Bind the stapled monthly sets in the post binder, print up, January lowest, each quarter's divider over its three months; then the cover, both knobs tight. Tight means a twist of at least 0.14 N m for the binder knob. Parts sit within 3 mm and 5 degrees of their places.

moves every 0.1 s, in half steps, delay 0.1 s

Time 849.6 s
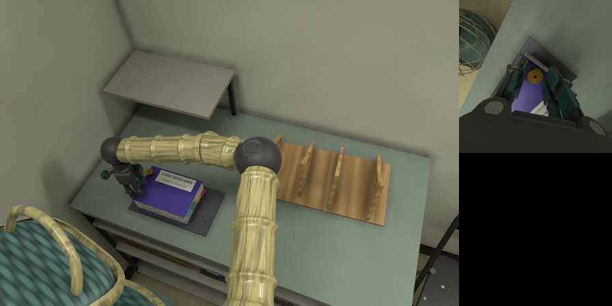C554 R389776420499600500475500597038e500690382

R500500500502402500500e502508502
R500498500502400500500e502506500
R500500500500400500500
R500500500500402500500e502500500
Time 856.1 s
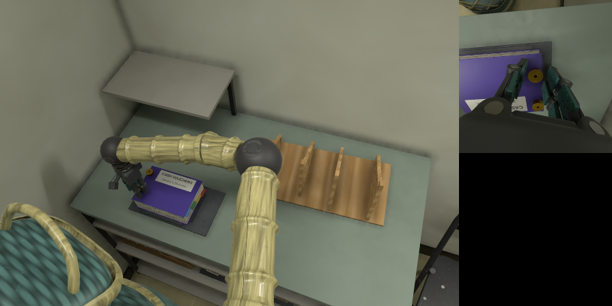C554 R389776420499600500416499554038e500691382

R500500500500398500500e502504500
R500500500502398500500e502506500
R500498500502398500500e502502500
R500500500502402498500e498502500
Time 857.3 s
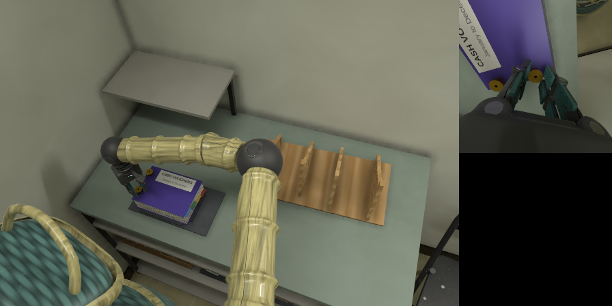C554 R389776420499600500418499443023e500691382

R500500500500504500500
R500500500500536500500e498504500
R500500500498576500500
R500500500498596502500
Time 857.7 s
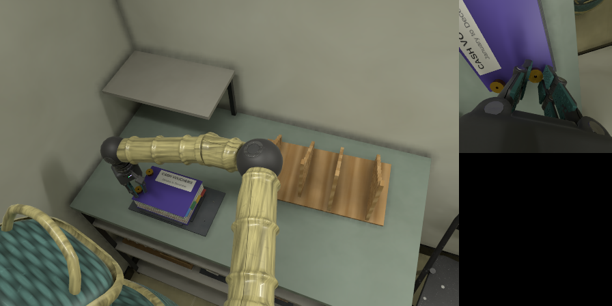C554 R389776420499600500408499460023e500691382

R500500500500600500500e500502502
R500500500500602500500
R500500500500602502500e502500502
R500500500500602500500e500500500
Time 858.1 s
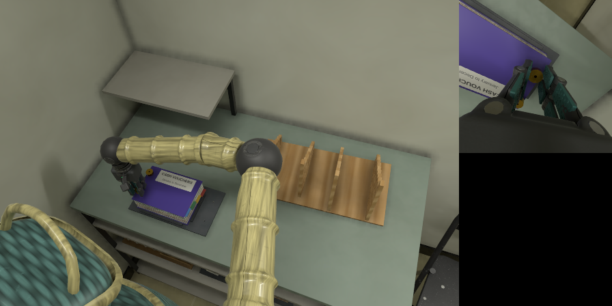C554 R389776420499600500406499535023e500690382

R500500500498602502500
R500500500498602502500e502496500
R500500500500602500500e498500500
R500502500500602500500e498500500
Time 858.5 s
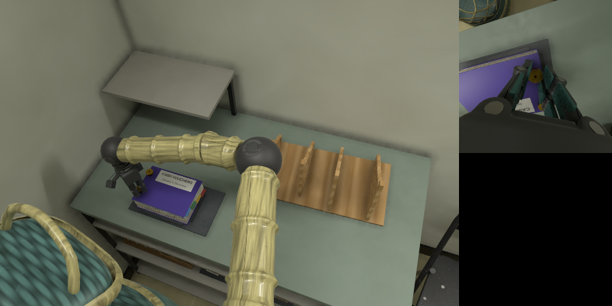C554 R389776420499600500458499591023e500690382

R500502500498602500500
R500502500498602500500e496498501
R500502500500602500500
R500502500500602500500e496498501
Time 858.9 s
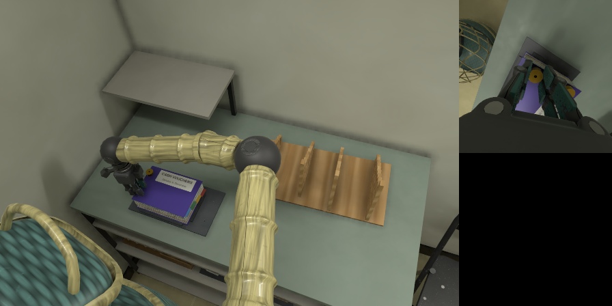C554 R389776420500600500543500590023e499688382

R500502500498602500500
R500502500498602502500e500498500
R500502500500602502500e500498500
R500502500500602500500e498500500
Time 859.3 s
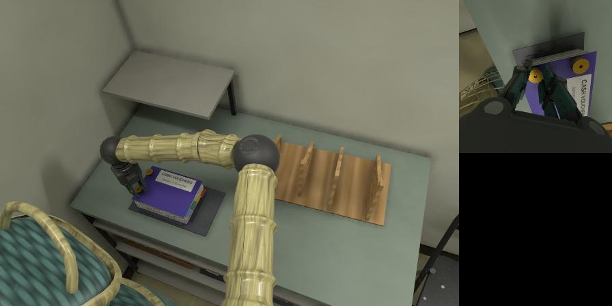C554 R389776420500600500590500543023e499687382

R500502500498602500500
R500502498498602502500e500494500
R500502498500600502500e502496500
R500500500500500500500e500500500
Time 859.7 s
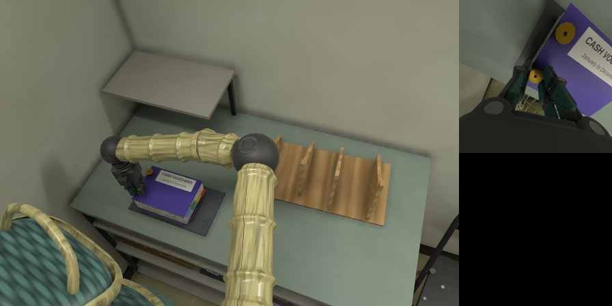C554 R389776420500600500595500468023e499686382

hold
hold
hold
hold
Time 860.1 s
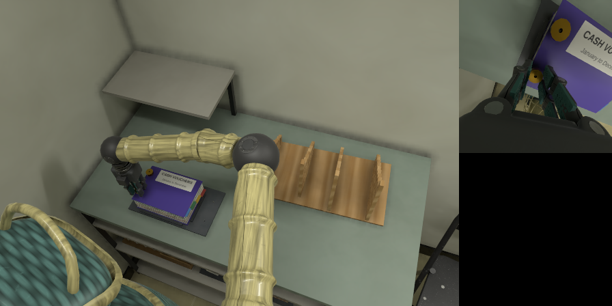C554 R389776420500600499597500477023e498686382

R500500500500500500504
R500500500500508500500
R500500500500516500500
R500500500500520500500
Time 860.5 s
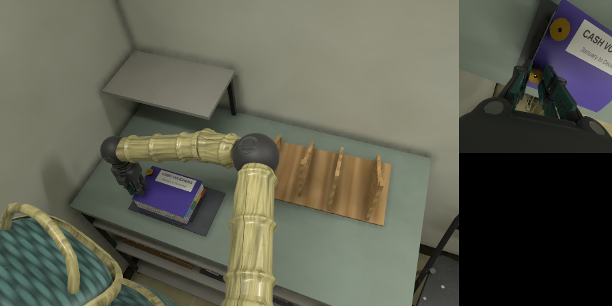C554 R389777420500600499596500472023e498686382

R500500500500520500500
R500500500500516500500
R500500500500510500500e502504500
R500500500500508500500e504504499
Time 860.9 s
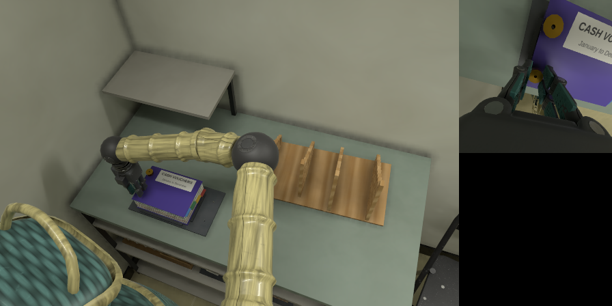C554 R389777420500600499592500462023e498685382

R500500500500508500500e502502500
R500500500500508500500
R500500500500508500500
R500500500500508500500
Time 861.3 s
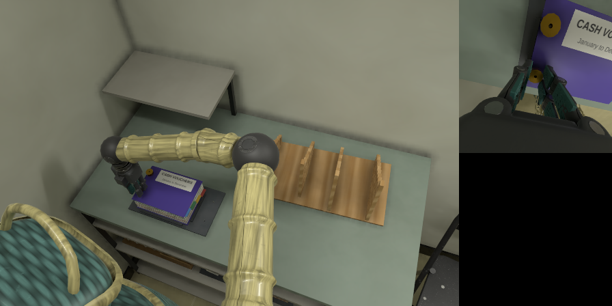C554 R389777420500600499590500457023e498685382

R500500500500508500500
R500500500500508500500
R500500500500508500500
R500500500500498500500
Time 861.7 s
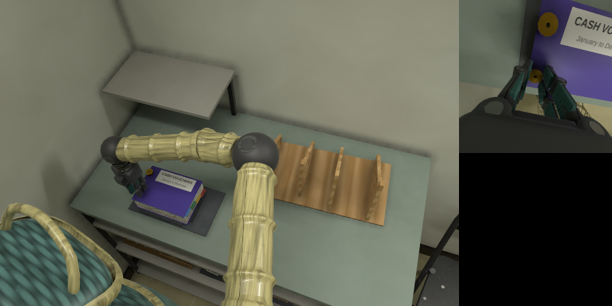C554 R389777420500600499588500453023e498685382

hold
hold
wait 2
R500500500500498500537
hold
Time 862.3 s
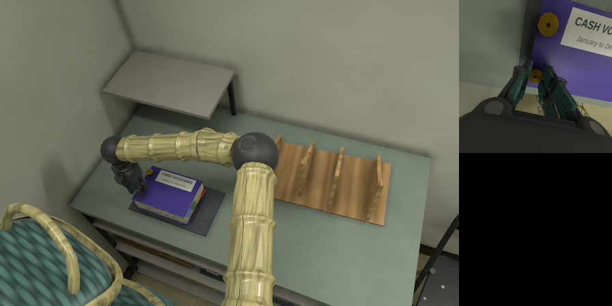C554 R389777420500600499589500455029e498685382

hold
hold
hold
hold
R500486500
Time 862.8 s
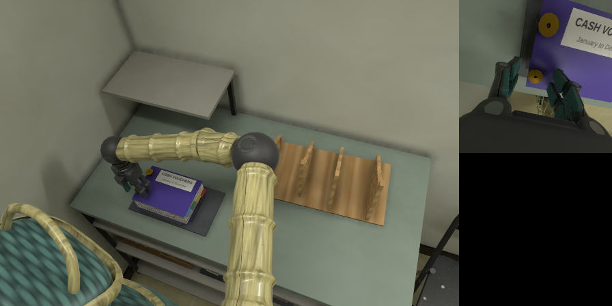C554 R389777420500600499589500455060e498685382

R500464500e504484499
R500436498e509468496
R500414498e511452494
R500402500e507450495
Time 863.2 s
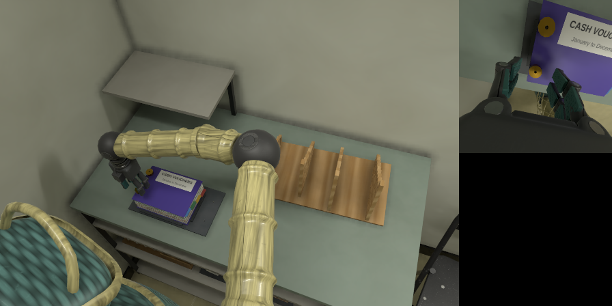C554 R389764420499600499589500455060e500678381

R500402502e509446492
R500420502e507456493
R500440502e501472496
R498462500
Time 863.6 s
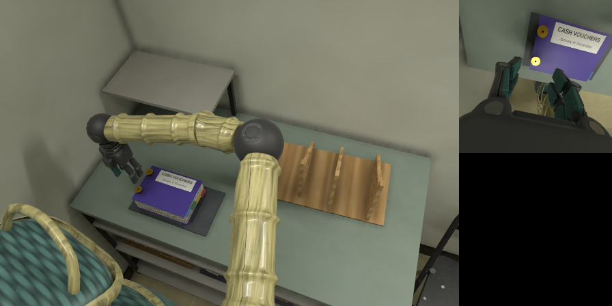C554 R389746420499600499590500455060e501669380

hold
R500498500500502500500
hold
R500500500
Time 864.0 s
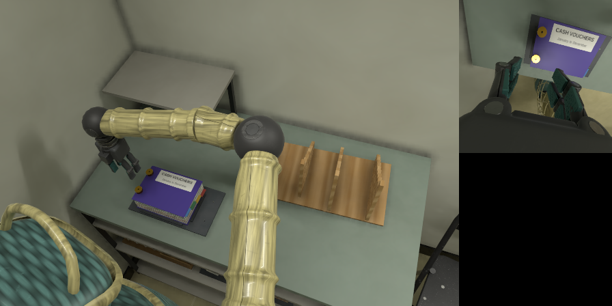C554 R389744420500600499589500455060e501667380

hold
hold
hold
hold
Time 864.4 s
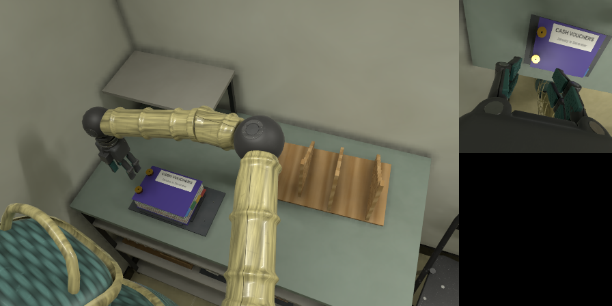C554 R389744420500600499589500455060e501667380

hold
hold
hold
hold
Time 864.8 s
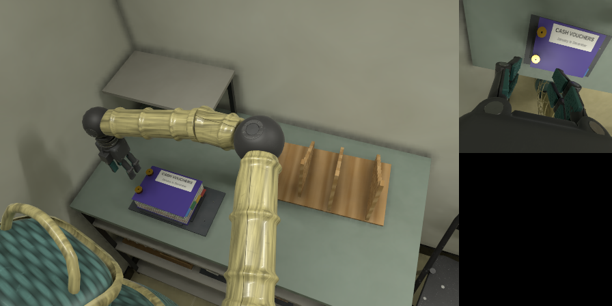C554 R389744420500600499589500455060e501667380

done
